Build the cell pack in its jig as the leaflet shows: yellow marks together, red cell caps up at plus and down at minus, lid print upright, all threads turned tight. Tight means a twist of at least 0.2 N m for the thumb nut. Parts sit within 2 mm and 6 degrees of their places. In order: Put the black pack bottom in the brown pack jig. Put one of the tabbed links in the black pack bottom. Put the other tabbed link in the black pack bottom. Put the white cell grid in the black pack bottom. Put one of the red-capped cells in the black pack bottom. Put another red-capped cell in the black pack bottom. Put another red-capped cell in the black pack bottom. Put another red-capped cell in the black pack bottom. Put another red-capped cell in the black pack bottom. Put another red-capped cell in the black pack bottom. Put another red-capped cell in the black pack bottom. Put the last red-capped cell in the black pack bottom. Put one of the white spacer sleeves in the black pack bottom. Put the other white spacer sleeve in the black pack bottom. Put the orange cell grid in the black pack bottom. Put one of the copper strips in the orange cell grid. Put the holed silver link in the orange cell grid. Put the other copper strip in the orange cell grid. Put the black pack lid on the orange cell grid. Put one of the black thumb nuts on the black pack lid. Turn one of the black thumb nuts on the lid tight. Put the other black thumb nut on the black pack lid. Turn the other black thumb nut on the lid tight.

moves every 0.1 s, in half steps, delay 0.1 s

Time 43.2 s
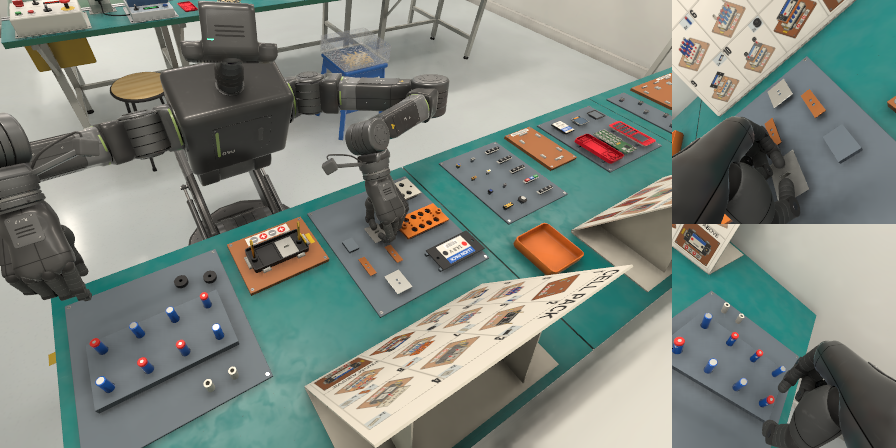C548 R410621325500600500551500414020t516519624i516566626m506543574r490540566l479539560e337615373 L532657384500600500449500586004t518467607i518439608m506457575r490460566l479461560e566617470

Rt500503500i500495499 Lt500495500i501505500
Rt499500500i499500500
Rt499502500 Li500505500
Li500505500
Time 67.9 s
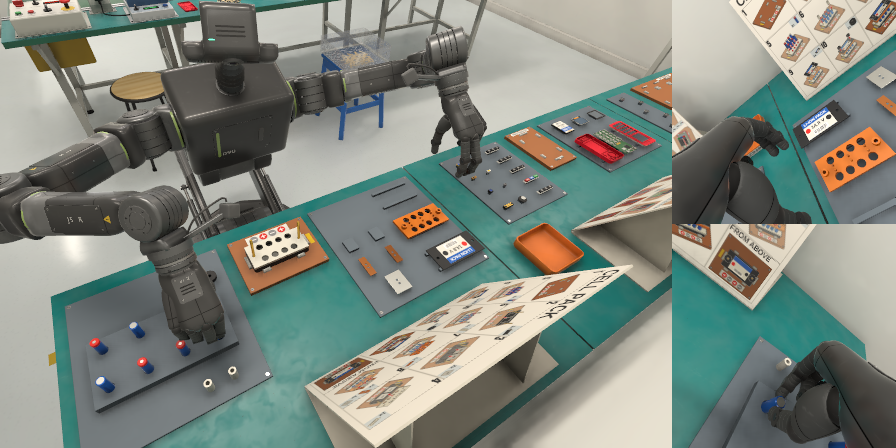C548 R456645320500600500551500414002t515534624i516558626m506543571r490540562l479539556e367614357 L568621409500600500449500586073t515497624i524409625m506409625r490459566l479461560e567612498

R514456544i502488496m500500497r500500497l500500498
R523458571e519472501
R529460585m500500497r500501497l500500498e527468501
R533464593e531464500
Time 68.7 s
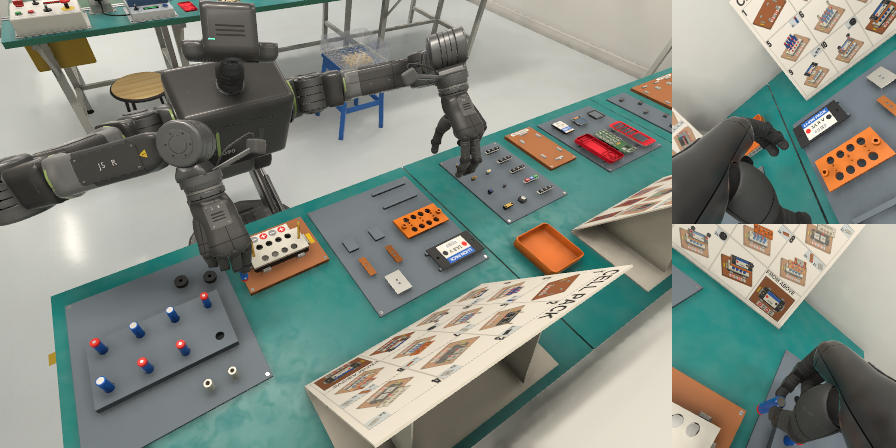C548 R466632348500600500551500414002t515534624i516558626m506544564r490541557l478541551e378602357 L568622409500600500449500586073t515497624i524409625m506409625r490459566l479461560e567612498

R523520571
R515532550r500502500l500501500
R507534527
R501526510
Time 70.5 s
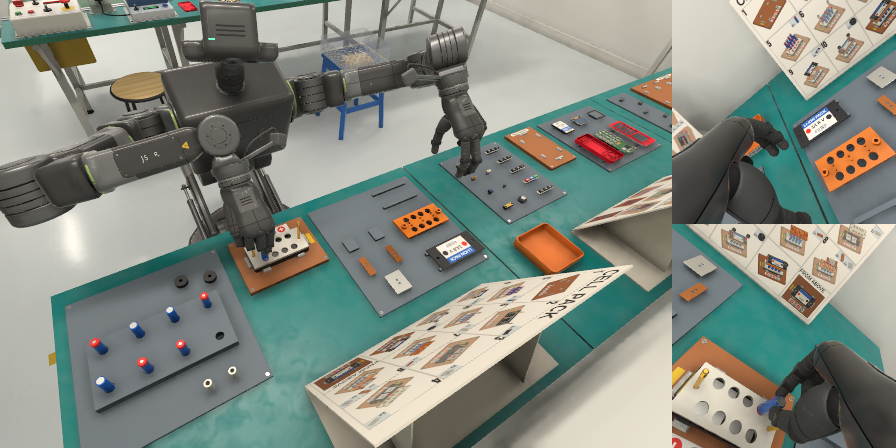C548 R471641361500600499551499414002t515534624i516558626m506545563r490543556l478542551e383603356 L568622409500600500449500586073t515497624i524409625m506409625r490459566l479461560e567612498

R498504501
R499512502
R499514502
R498508501
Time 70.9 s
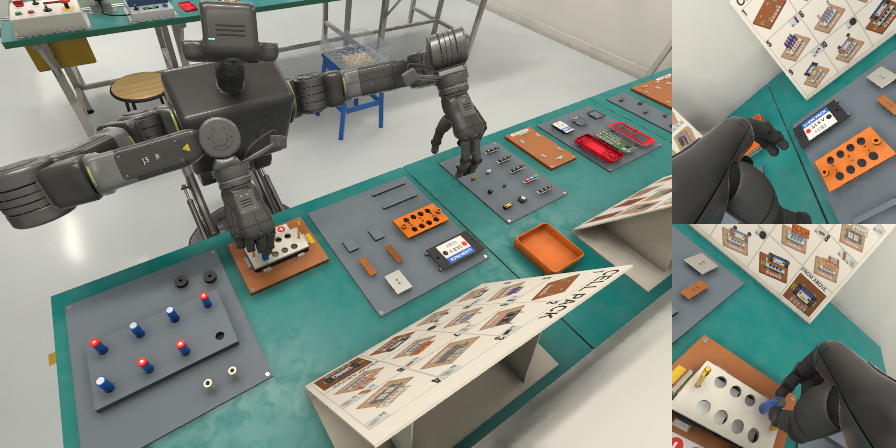C548 R471643361500600499551499414002t515534624i516558626m506545563r490543556l478542551e383603356 L568622409500600500449500586073t515497624i524409625m506409625r490459566l479461560e567612498

hold
R496500501
hold
hold
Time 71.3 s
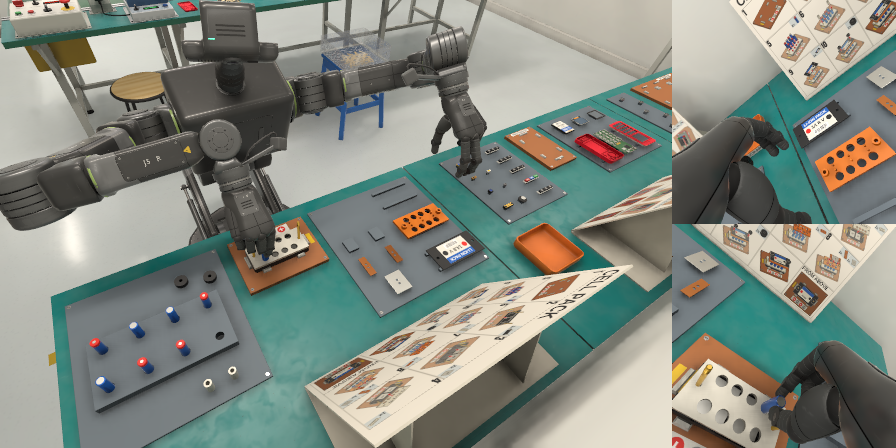C548 R471644361501600499551499414002t515534624i516558626m506545563r490543556l478542551e383604356 L568621409500600500449500586073t515497624i524409625m506409625r490459566l479461560e567612498

hold
Rt501506498i501494498
Rt500499500i500499500
Ri500501500
Rt500499500i500502500
Rt500498500i500502500
R498498501t500497500i499503500
Rt500496500i499505500m500499504r500498503l501498502
Rt500498500r500499503l500499503
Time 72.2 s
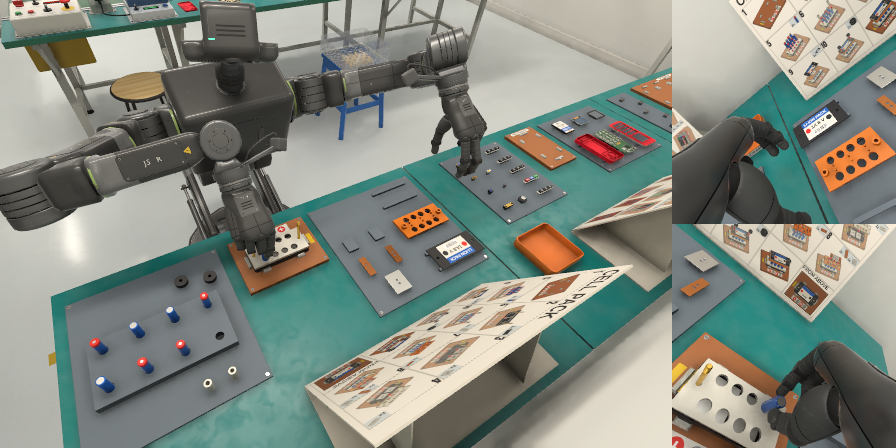C548 R471644361500600499551499414008t515530624i515562626m506545563r490543556l478542551e383604356 L568622409500600500449500586073t515497624i524409625m506409625r490459566l479461560e567612498

Rm500498505r500498506l501498505
Rm500500506r500499504l500500504
R498488501m500500505r500500504l500500502
R498472501m500501504r500500502l500500502
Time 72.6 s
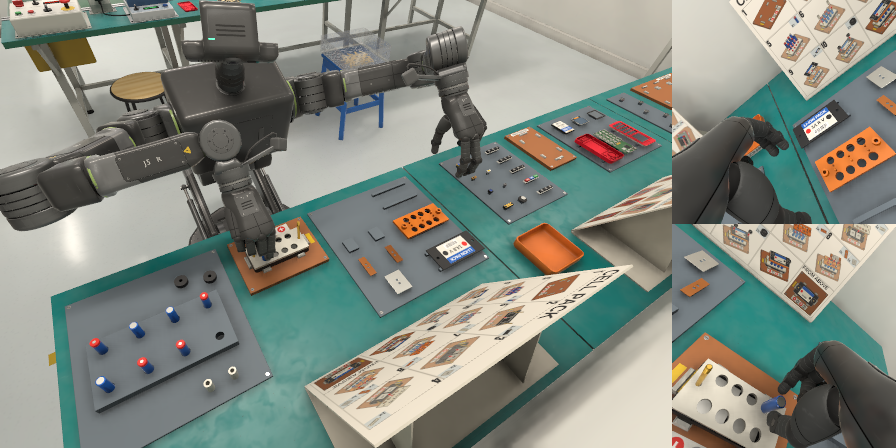C548 R471644361500600499551499414011t515529624i515566626m506543570r490541562l478540557e383604356 L568621409500600500449500586073t515497624i524409625m506409625r490459566l479461560e567612498

R492454494r500500502e494478510
R478442481m500500502r500500502
R461448461500500500500r500500502l501500501
R441470441r500499501
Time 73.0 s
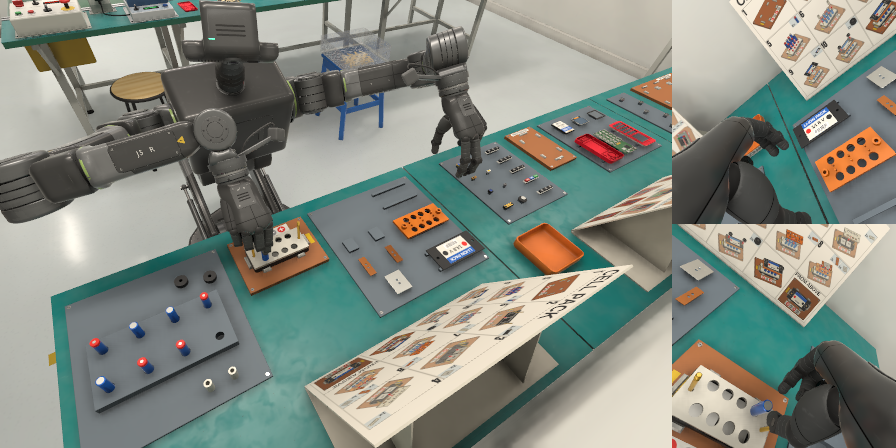C548 R470636359500600499551499414011t515529624i515566626m507543573r490541565l478540558e382601357 L568621409500600500449500586073t515497624i524409625m506409625r490459566l479461560e567612498

R431494427r500499501
R428508422l500499501
R433514429e433530514
R442516439500500500500
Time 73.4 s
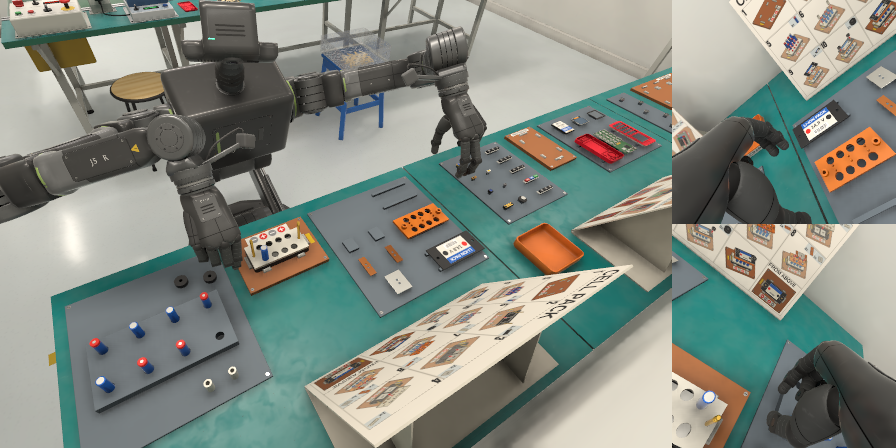C548 R457634346500600499551499414011t515529624i515566626m507543574r490540566l479539559e368606358 L568622409500600500449500586073t515497624i524409625m506409625r490459566l479461560e567612498

R455516454
R467518467
R480514480
R492506492
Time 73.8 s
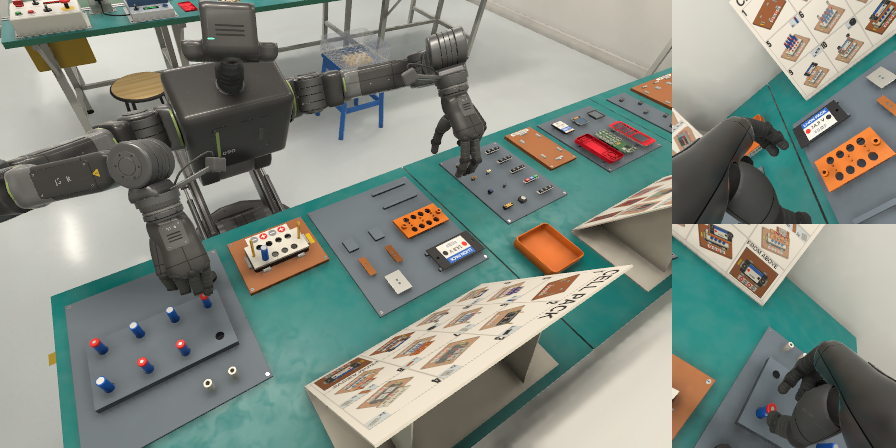C548 R448637336500600500551500414011t515529624i515566626m507543574r490540566l478539560e359611361 L568621409500600500449500586073t515497624i524409625m506409625r490459566l479461560e567612498

hold
hold
R499510502
R498522501
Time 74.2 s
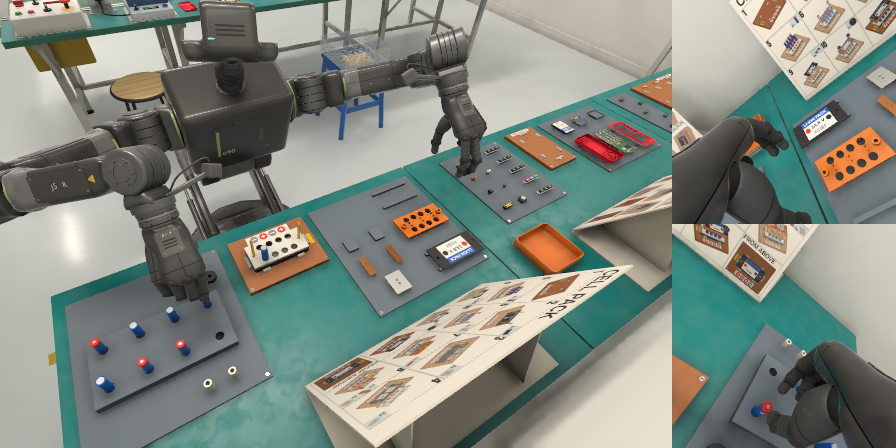C548 R447639335500600499551499414011t515529624i515566626m507543574r490540566l478539560e358612361 L568621409500600500449500586073t515497624i524409625m506409625r490459566l479461560e567612498

R498528501
R499524502
R499520502
R498516501
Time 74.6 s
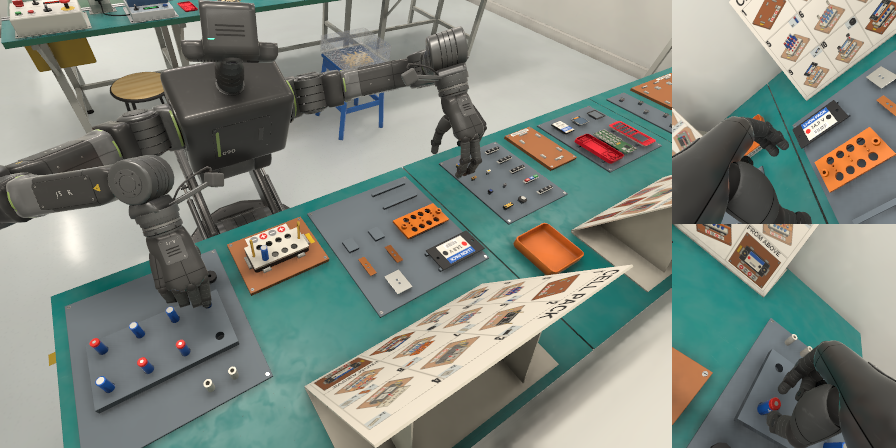C548 R447644335500600499551499414011t515529624i515566626m507543574r490540566l478539560e357614361 L568621409500600500449500586073t515497624i524409625m506409625r490459566l479461560e567612498

R498510501
hold
R499498502
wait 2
Rt500505500i501493500
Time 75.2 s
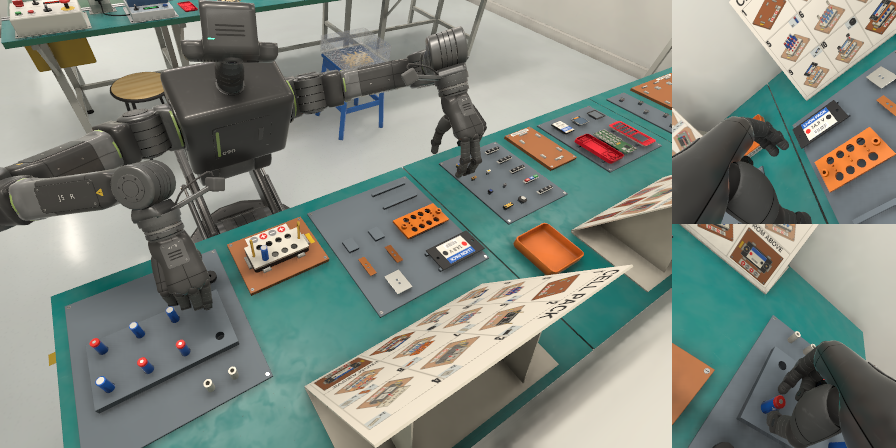C548 R447646335500600500551500414011t515529624i515566626m507543574r490540566l478539560e356615361 L568621409500600500449500586073t515497624i524409625m506409625r490459566l479461560e567612498

hold
Rt500505500i501492499
Rt500505500i501492499
Rt501503499i501495499
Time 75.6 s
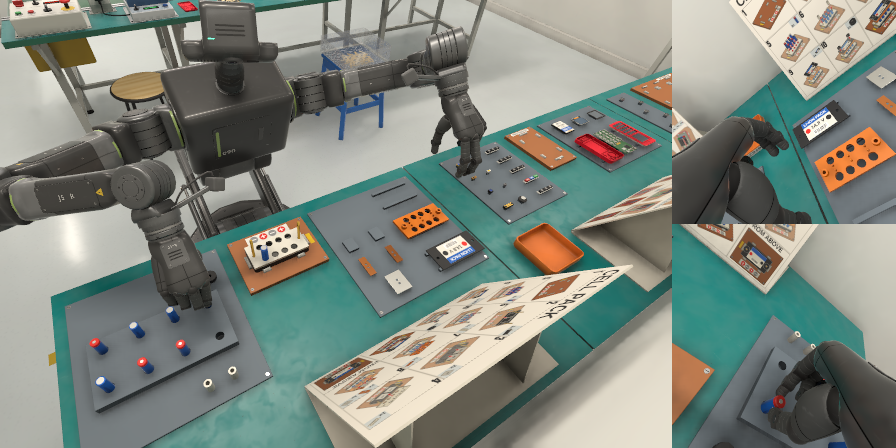C548 R447646335500600500551499414004t515532625i516559626m507543574r490540566l478539560e356615361 L568621409500600500449500586073t515497624i524409625m506409625r490459566l479461560e567612498

Rt501507497i501492497m500500498r500500498l500501498
Rt502512496i502488496m500500497r500500497l501500497
Rt501512496i502489496m500500497r500500497l501501497
R499488502t501512496i502489496m500500497r500500497l501501497
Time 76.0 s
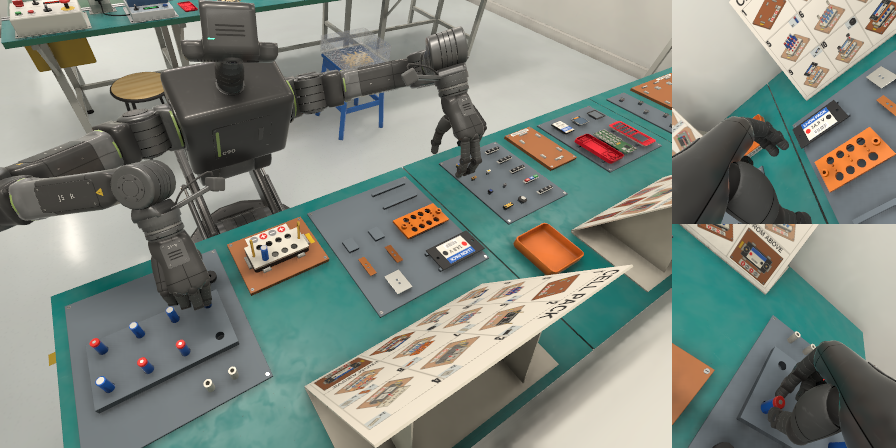C548 R447646335500600499551499414002t515533624i516557626m507543572r490540564l479539557e356615361 L568621409500600500449500586073t515497624i524409625m506409625r490459566l479461560e567612498

R499470502m500500497r500500497
R509450512t501512497m500500497r500500497l500500498
R527438530m500500497r500500497l500500498e535462493
R546436548e554452492
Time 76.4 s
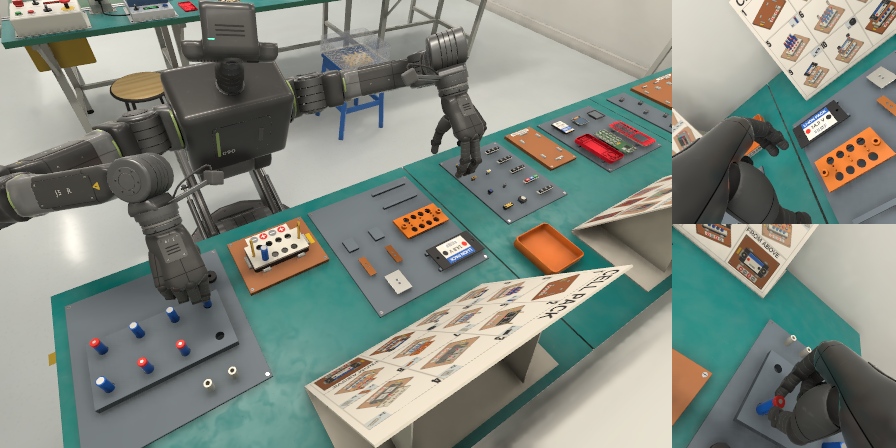C548 R447641335500600500551499414002t515533624i516557626m507543568r490540561l479540555e358613360 L568621409500600500449500586073t515497624i524409625m506409625r490459566l479461560e567612498

R560442563m500500497r500501497l500501498e570450490
R567454571e574454491
R570464577e583454494
R572476576m500501498r500501499l500501499e582460497
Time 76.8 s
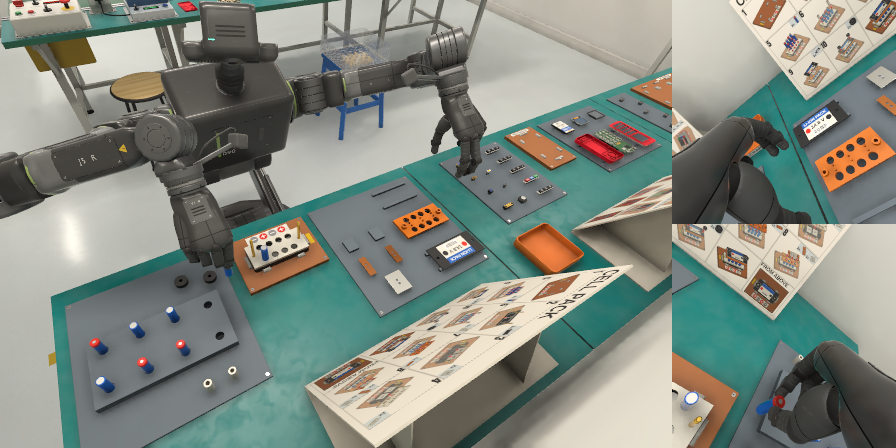C548 R459630347500600499551499414002t515534624i516558626m507544565r490541558l478541552e370603359 L568622409500600500449500586073t515497624i524409625m506409625r490459566l479461560e567612498

R572494578e587466500
R561522565
R541544545r499501499
R518554522
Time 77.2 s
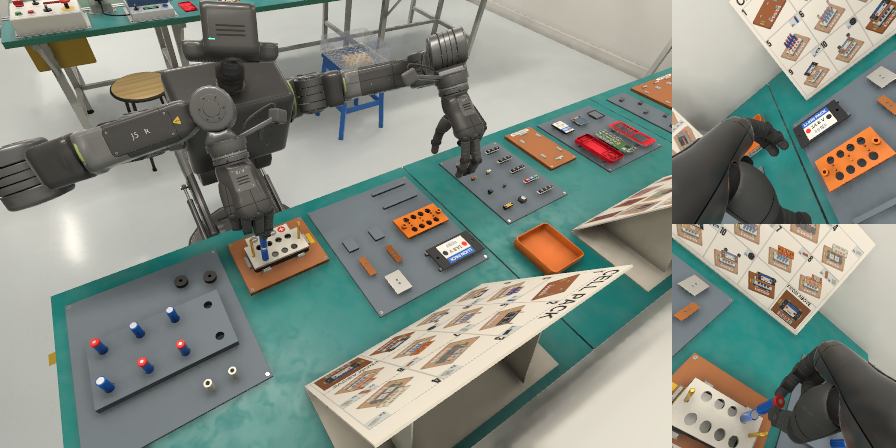C548 R474630362500600499551499414003t515534624i516558626m507545563r490542557l478542551e388597358 L569621409500600500449500586073t515497624i524409625m506409625r490459566l479461560e567612498

R502548508
R497532503
hold
hold
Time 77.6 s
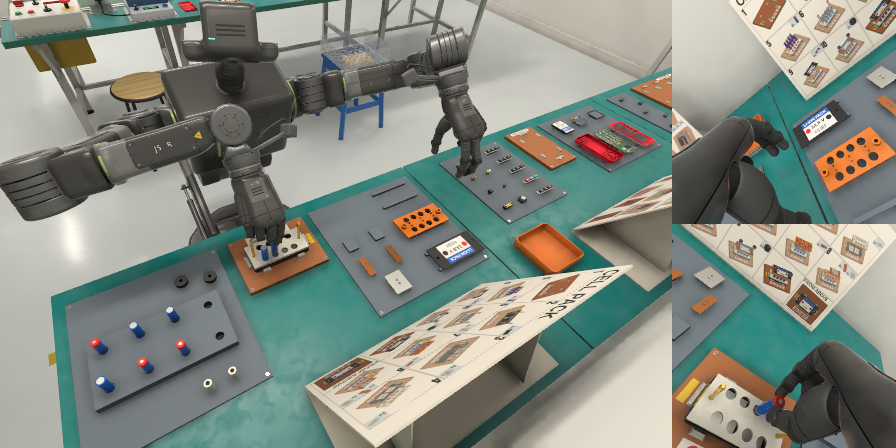C548 R475639364500600499551499414003t515534624i516558626m507545563r490542556l478542551e389600357 L568622409500600500449500586073t515497624i524409625m506409625r490459566l479461560e567612498

hold
hold
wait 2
R498500501
R498504501499500498500
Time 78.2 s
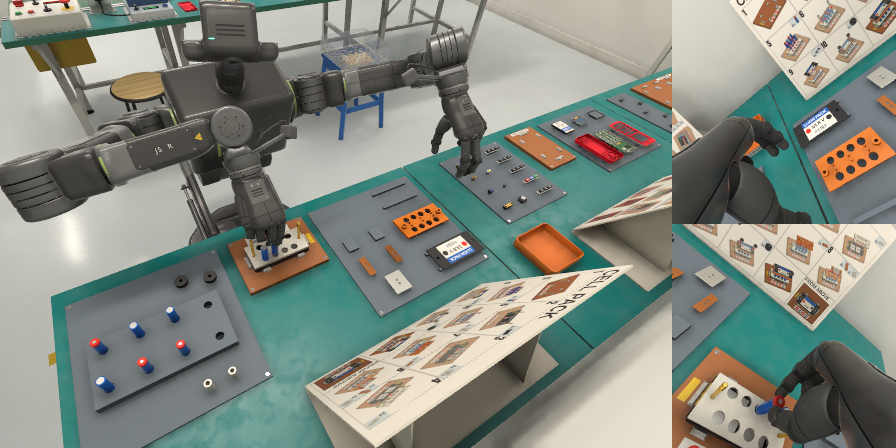C548 R476639364500600499551499414003t515534624i516558626m507545563r490542556l478542551e389600357 L568622409500600500449500586073t515497624i524409625m506409625r490459566l479461560e567612498

R498506499
R495506497
R495504497
R498506499
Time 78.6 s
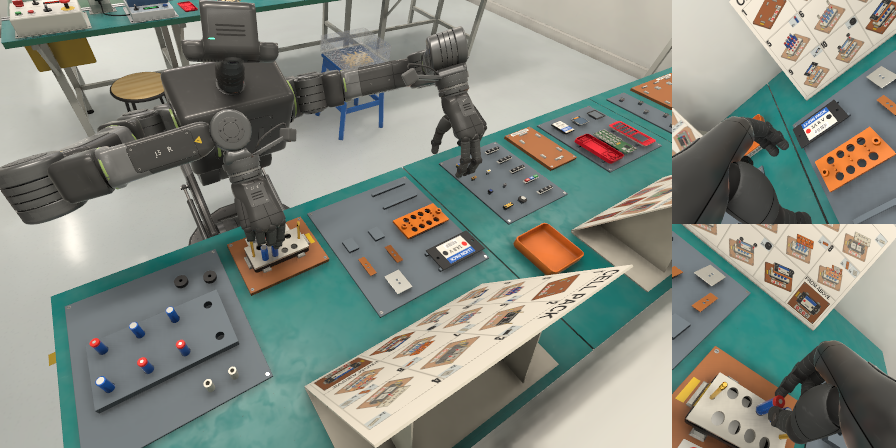C548 R475641364501600499551499414003t515534624i516558626m507545563r490542556l478542551e388601356 L568622409500600500449500586073t515497624i524409625m506409625r490459566l479461560e567612498

hold
hold
hold
R496504501
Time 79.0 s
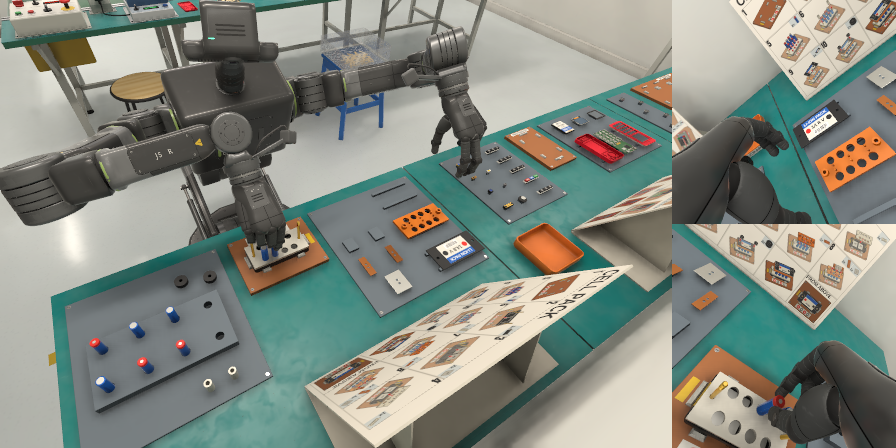C548 R476641363501600499551499414003t515534624i516558626m507545563r490542556l478542551e388602356 L568622409500600500449500586073t515497624i524409625m506409625r490459566l479461560e567612498

R497510503
R499512502
R498508501
R498504501
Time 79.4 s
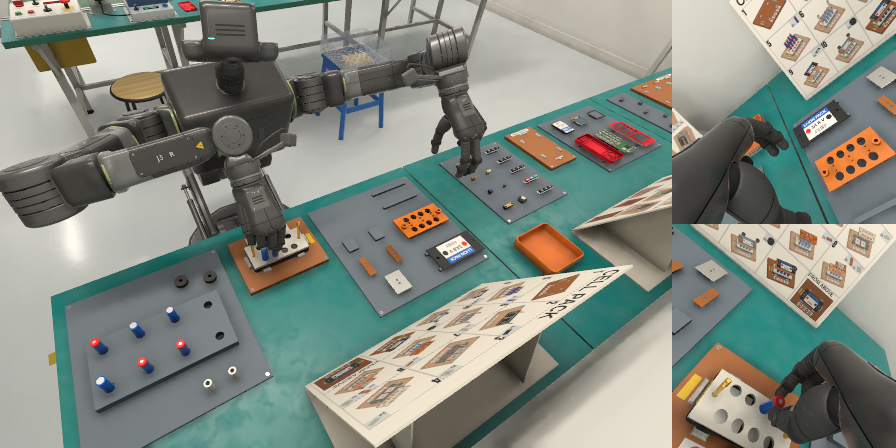C548 R476643364501600499551499414003t515534624i516558626m507545563r490542556l478542551e389602356 L568622409500600500449500586073t515497624i524409625m506409625r490459566l479461560e567612498

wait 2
Rt501506498i501494498
Rt500499500i500499500
Ri500501500
Rt500499500i500502500
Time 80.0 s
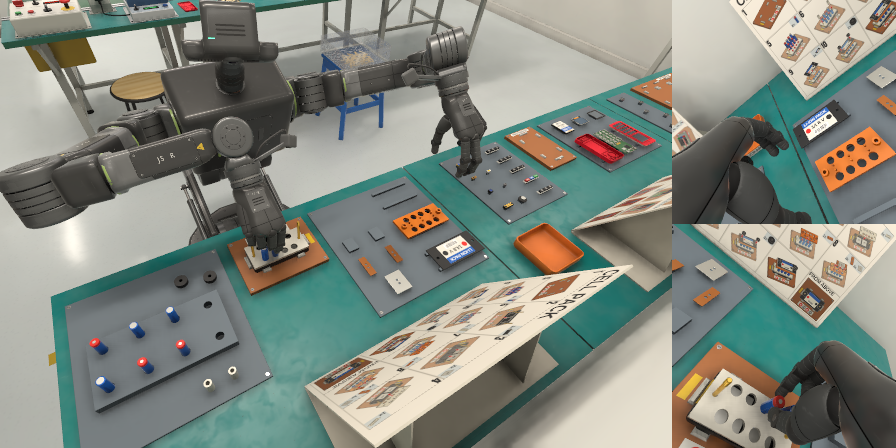C548 R476644364501600499551499414005t515532624i516559626m507545563r490542556l478542551e389603356 L568622409500600500449500586073t515497624i524409625m506409625r490459566l479461560e567612498

Rt500498500i500502500
Rt500497500i499503500
Rt500496500i499505500m500500502r500500503l501498502
Rt500499500m500499507r500499504l500499502
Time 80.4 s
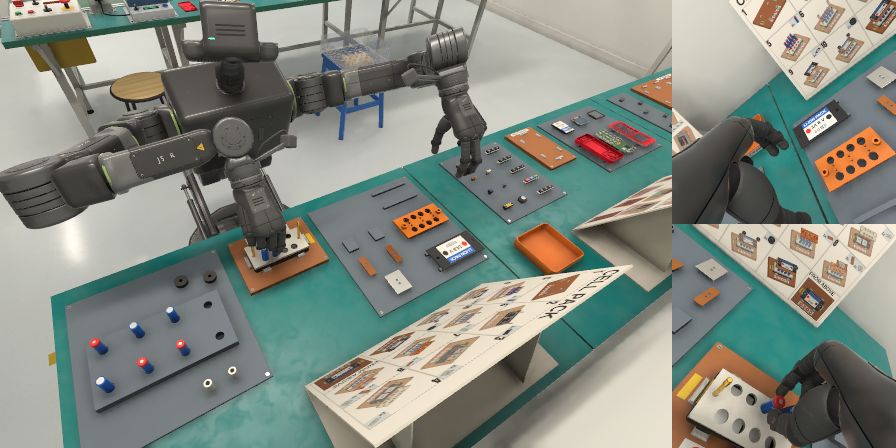C548 R476644364501600499551499414009t515530624i516561626m507545563r490542556l478542551e389603356 L568622409500600500449500586073t515497624i524409625m506409625r490459566l479461560e567612498

Rm500500505r501497504l500498505
Rm500500503r500499505l500499504
R498488501m500500502r500500504
R498472501r500501503l501500502
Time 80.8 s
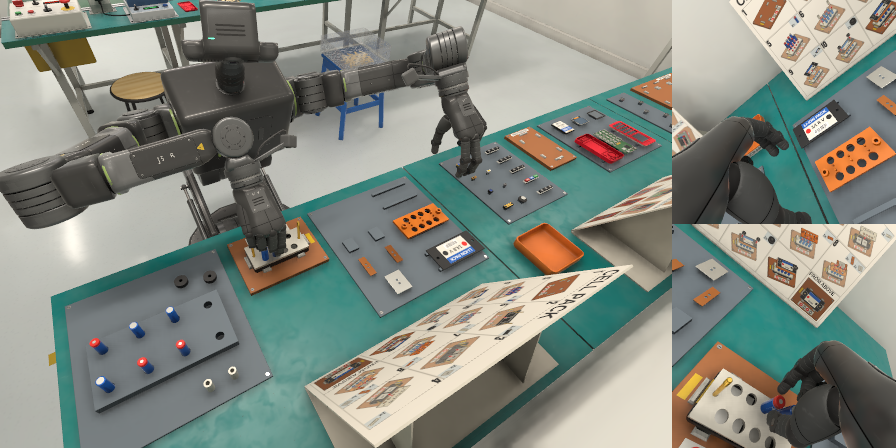C548 R476643364501600499551499414011t515529624i515565626m507544569r490540563l478540557e389603356 L568622409500600500449500586073t515497624i524409625m506409625r490459566l479461560e567612498

R490452494m499500502r500500502e492476510
R477438485m499500502r500500502l500500502
R458440468m500500502l500500502
R439458450m500500502
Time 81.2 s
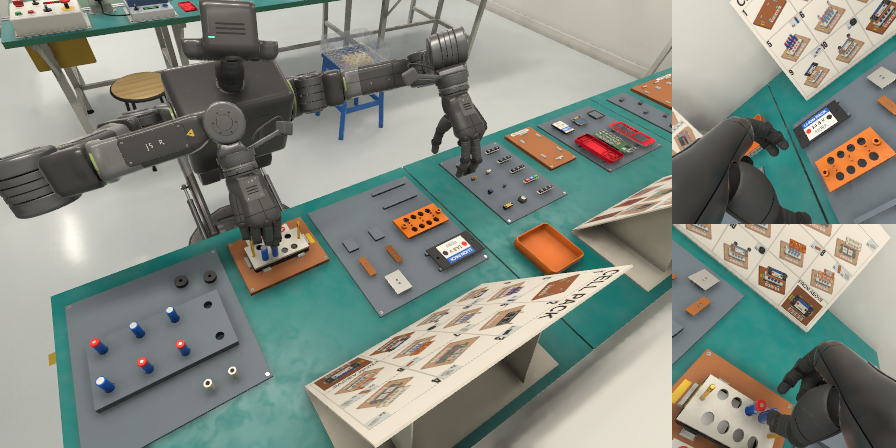C548 R472633361501600499551499414010t515529624i515565626m506544572r490540565l478539559e384599358 L568621410500600500449500586073t515497624i524409625m506409625r490459566l479461560e567612499

R425478435m500500502
R420492432m500500502
R420502432e421528513
R420508432
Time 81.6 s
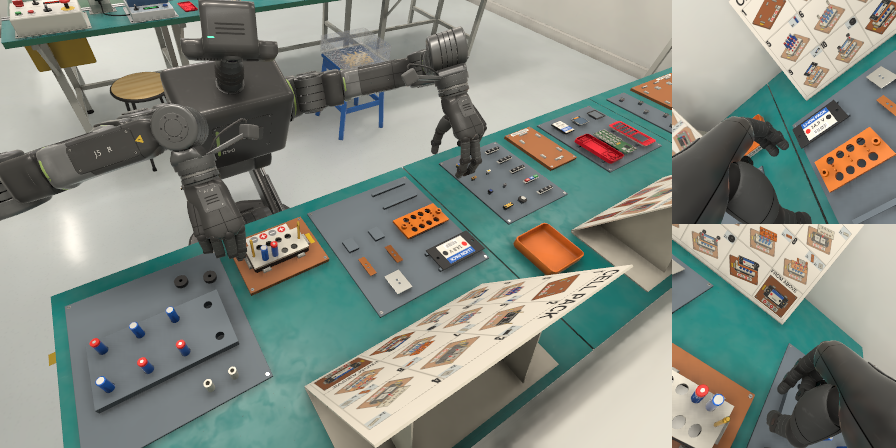C548 R459631349501600500551499414010t515529624i515565626m506543574r490541566l478539559e372603358 L568622409500600500449500586073t515497624i524409625m506409625r490459566l479461560e567612499

R422512432501500502500
R422516434
R428520440
R437520449
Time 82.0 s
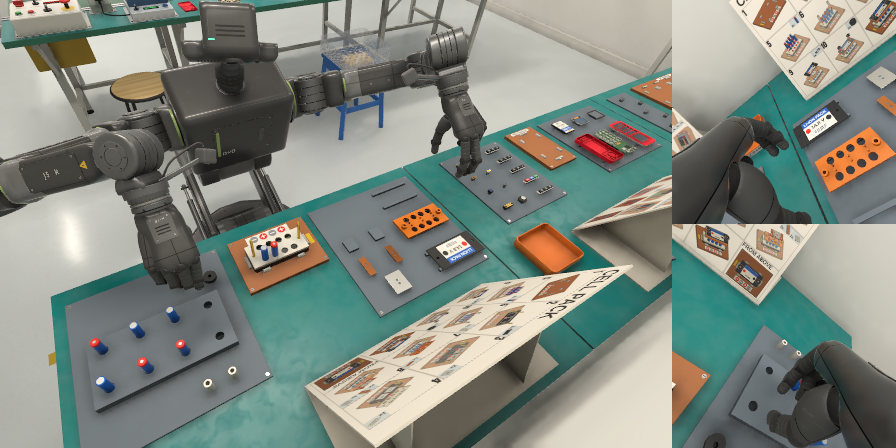C548 R442634334500600500551500414010t515529624i515565626m506544574r490541566l478539559e354611363 L568621409500600500449500586073t515497624i524409625m506409625r490459566l479461560e567612498

R452518459
R466518472
R479512485
hold
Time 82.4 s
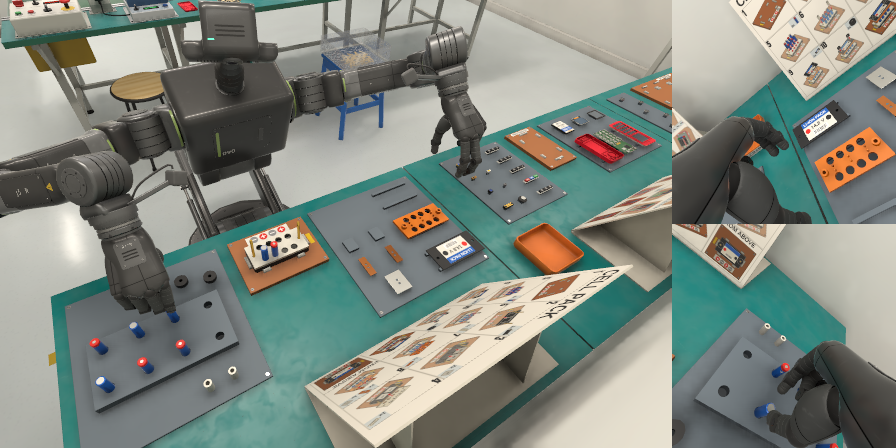C548 R434638327500600500551500414010t515529624i515565626m506544574r490541566l478539559e348615365 L568621409500600500449500586073t515497624i524409625m506409625r490459566l479461560e567612498

R498500499
hold
hold
R499510502
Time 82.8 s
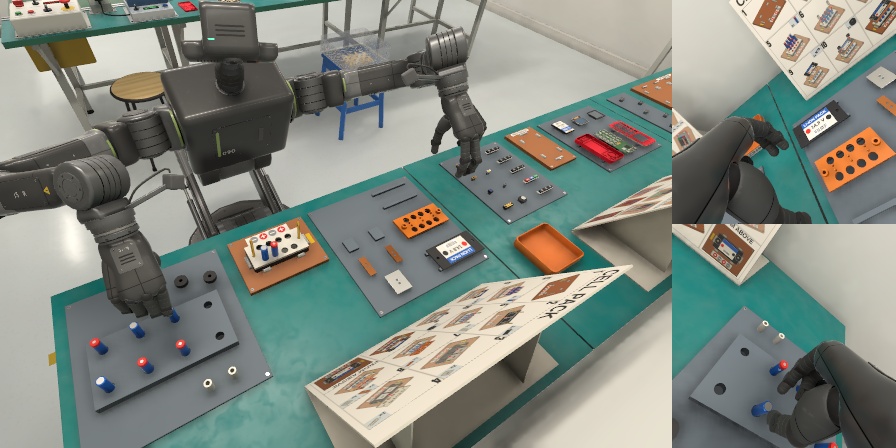C548 R434638327500600500551500414010t515529624i515565626m506544574r490541566l478539559e348616365 L568621409500600500449500586073t515497624i524409625m506409625r490459566l479461560e567612498

R499522502e495500503
R499526502e493502504
R499520502e498506501
R499520502e501512498
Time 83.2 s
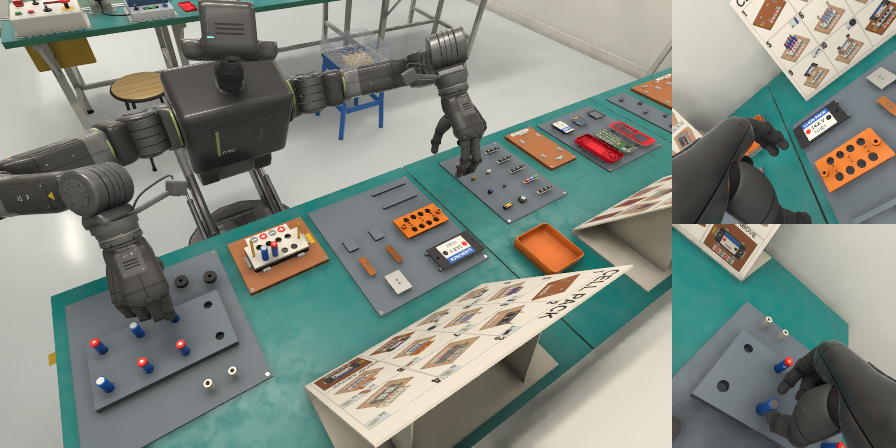C548 R434643327500600500551500414010t515529624i515565626m506544574r490541566l478539559e347616366 L568621409500600500449500586073t515497624i524409625m506409625r490459566l479461560e567612498

R498518501e500506500
R498508501e500502500
hold
hold
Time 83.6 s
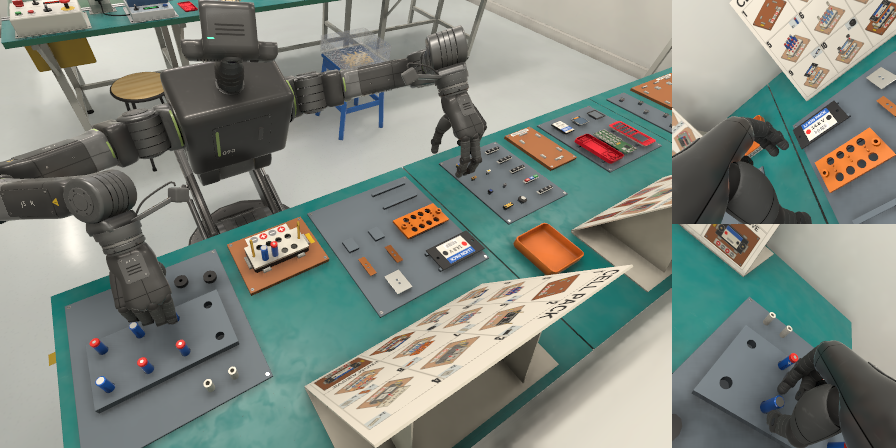C548 R434646327500600500551500414010t515529624i515565626m506544574r490541566l478539559e346618366 L568622409500600500449500586073t515497624i524409625m506409625r490459566l479461560e567612498

R501496502
hold
Rt500505500i500493500
hold
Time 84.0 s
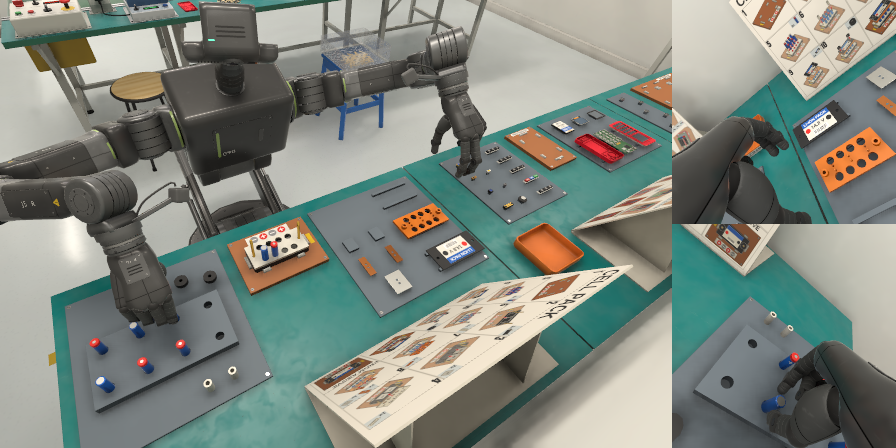C548 R434646327500600500551500414010t515529624i515565626m506544574r490541566l478539559e346618366 L568621409500600500449500586073t515497624i524409625m506409625r490459566l479461560e567612498

Rt500505500i501492499
Ri501494500
Rt500504498i501494498
Rt501509497i502490496m500500497r500500498l501500498
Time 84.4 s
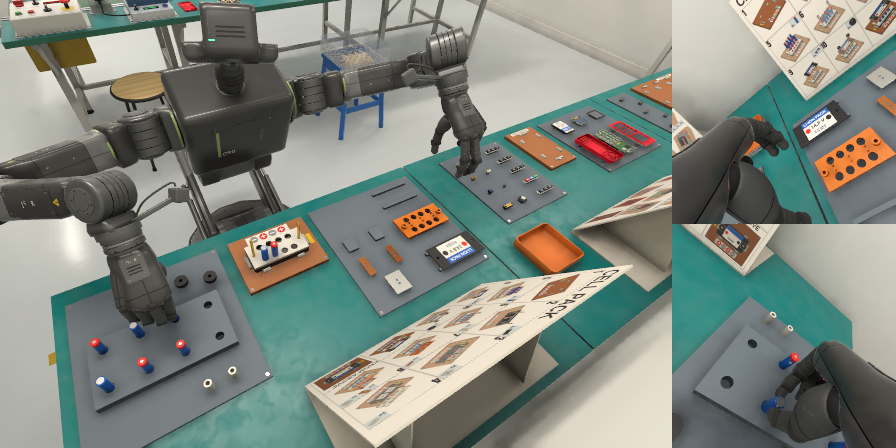C548 R434646327500600500551500414004t515533625i516559627m506544574r490541566l478539559e346618366 L568621409500600500449500586073t515497624i524409625m506409625r490459566l479461560e567612498

Rt501513496i502488495r500500497
Rm500500497r500500497l501500497
R501488502m500500497r500500497
R501472502m500500497r500500497l500500498
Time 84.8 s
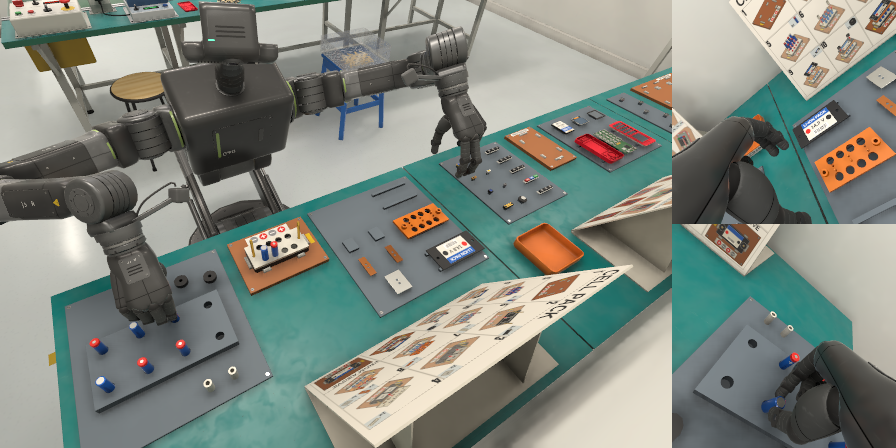C548 R434645327500600500551500414002t515533624i516557626m506544570r490540562l479539556e346617366 L568621409500600500449500586073t515497624i524409625m506409625r490459566l479461560e567612498

R514456513m500500497r500500497l500500498
R533452533
R555452552t502512496m500500497r500501497l500501498
R568454561
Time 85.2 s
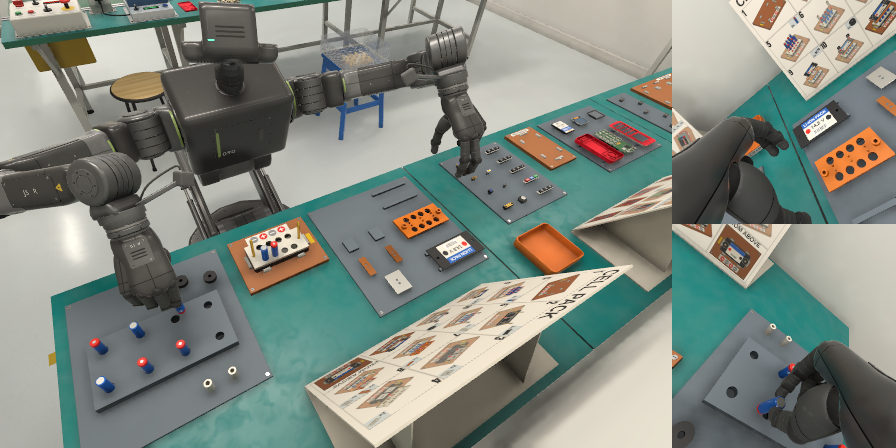C548 R440637333500600500551500414002t515533624i516557626m506544567r490541559l479540554e352613363 L568621409500600500449500586073t515497624i524409625m506409625r490459566l479461560e567612498

R575456565m500500497r500501498l500501498e569452480
R576460567
R576462567m500501498r500501498l500501498
R576468567
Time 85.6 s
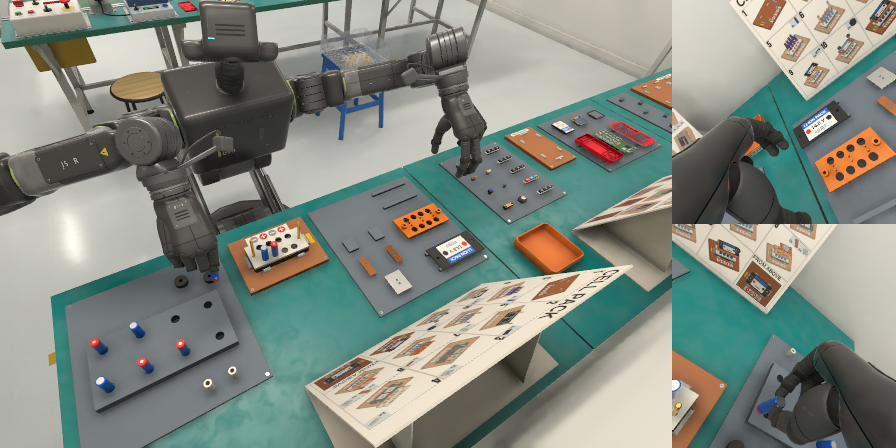C548 R455629345500600500551500414003t515533624i516557626m507544564r490542557l478541552e367604359 L568621409500600500449500586073t515497624i524409625m506409625r490459566l479461560e567612498

R578474568e590456495
R579480570e591460499
R576494569e585466502
R573514565
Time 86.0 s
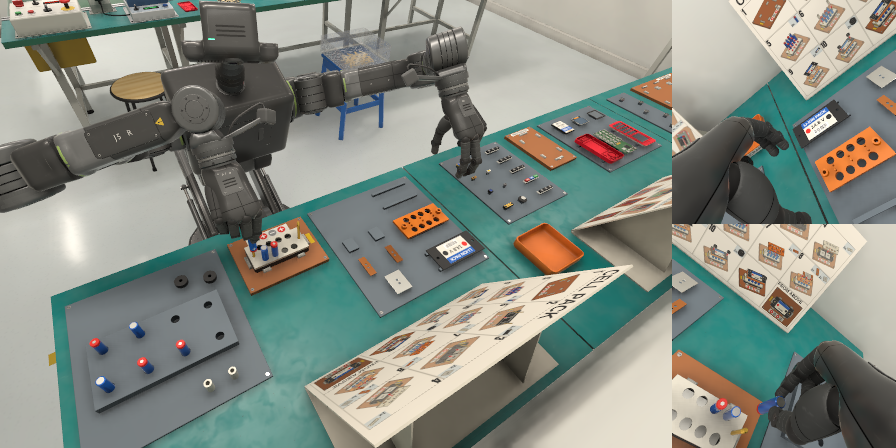C548 R469625357500600500551500414003t515533624i516557626m507545563r490542556l478542551e380597359 L568622409500600500449500586073t515497624i524409625m506409625r490459566l479461560e567612498

R558536553
R533554533
R514556515
R501548504
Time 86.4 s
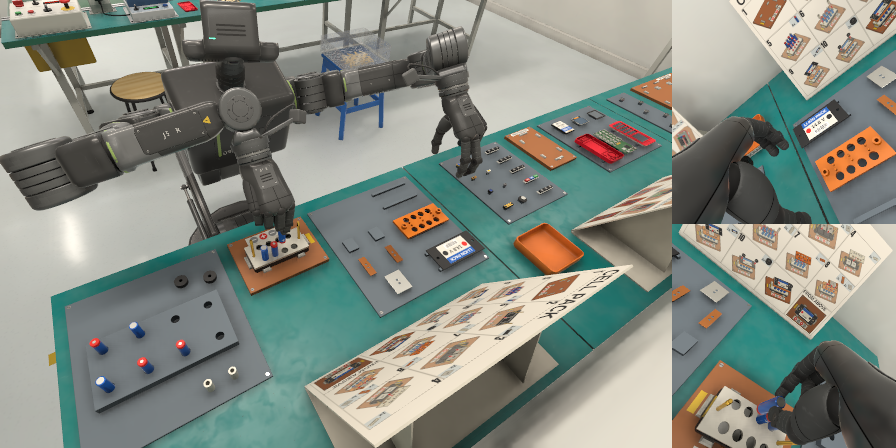C548 R480634366500600500551500414003t515533624i516557626m507545563r490542556l478542551e393596359 L569622409500600500449500586073t515497624i524409625m506409625r490459566l479461560e567612498

R498528501
R496512501
hold
R498498501
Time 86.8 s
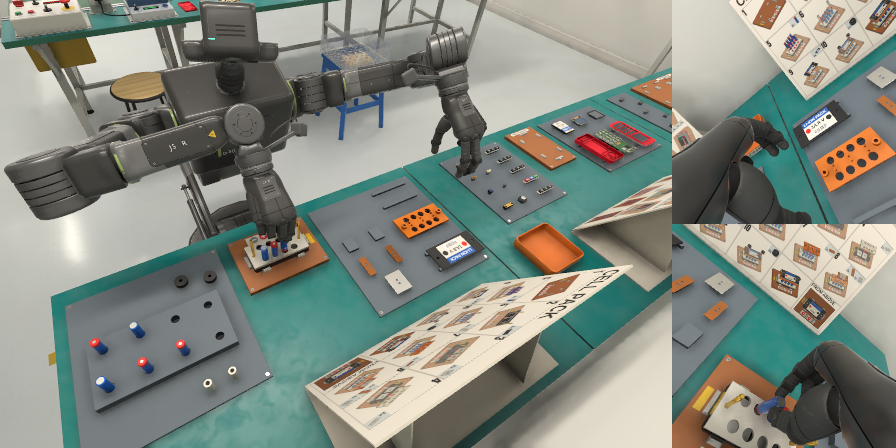C548 R480639367500600500551500414003t515533624i516557626m507545563r490542556l478542551e394599357 L568621409500600500449500586073t515497624i524409625m506409625r490459566l479461560e567612498

hold
R498498501
R498500501
R501502502501500502500
R500504500
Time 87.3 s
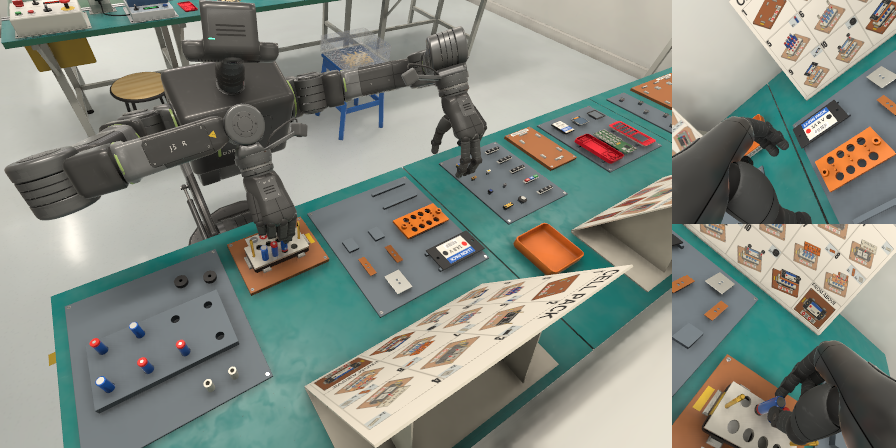C548 R480639367500600500551500414003t515533624i516557626m507545563r490542556l478542551e395599357 L568621409500600500449500586073t515497624i524409625m506409625r490459566l479461560e567612498

R498504499
R496506499
R496506499
hold
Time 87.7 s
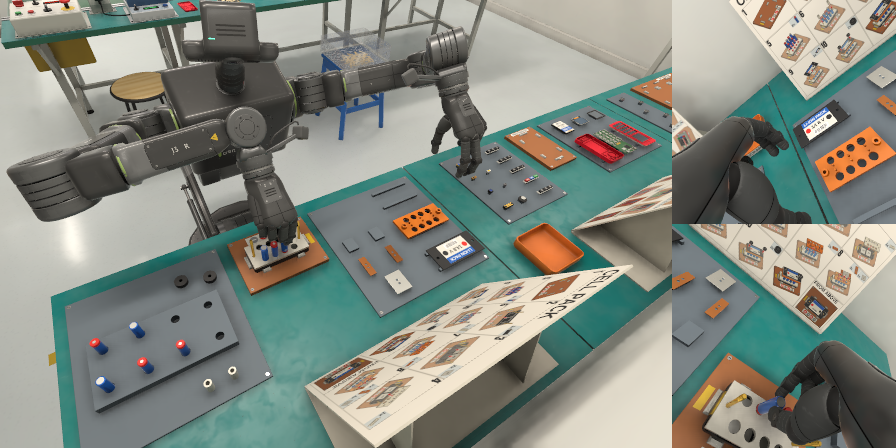C548 R480641366499600500551501414003t515533624i516557626m507545563r490542556l478542551e395600357 L568622409500600500449500586073t515497624i524409625m506409625r490459566l479461560e567612498

hold
R498498501
hold
hold
R498504501e501498502
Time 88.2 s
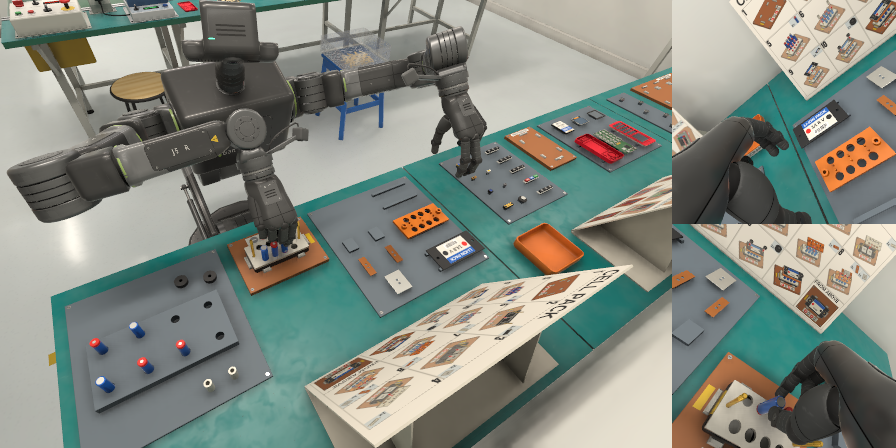C548 R480641366499600500551501414003t515533624i516557626m507545563r490542556l478542551e395600357 L568621409500600500449500586073t515497624i524409625m506409625r490459566l479461560e567612498

R499510502
R497512503
R496508501
hold
